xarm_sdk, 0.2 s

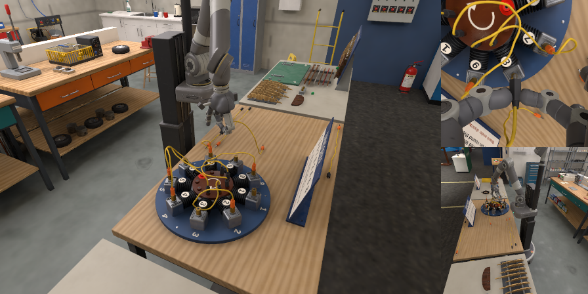R 304 -371 1099, 4 4 -100, -68 74 1, 8, tips 0 -15 158, 30 96 176, 0 16 162, -30 95 176. Base. Camera 571 -1275 1644, -25 79 -56, 96 29 0
arm.set_servo_cartesian([304.3, -371.1, 1099.1, 179.6, 3.3, -137.5])
arm.set_gripper_position(45)
arm.move_thumb(0.0, -15.4, 158.0)
arm.move_index(30.3, 95.6, 176.1)
arm.move_middle(0.0, 16.0, 161.8)
arm.move_ring(-30.3, 95.4, 175.9)
base.move(0.0, 0.0, 0.0)

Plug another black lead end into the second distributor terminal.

arm.set_servo_cartesian([279.9, -413.0, 1101.5, 178.8, 8.0, -134.1])
arm.set_gripper_position(0)
arm.move_thumb(0.0, 8.5, 141.1)
arm.move_index(30.3, 96.1, 175.7)
arm.move_middle(0.0, -23.5, 128.8)
arm.move_ring(-30.3, 95.2, 176.0)
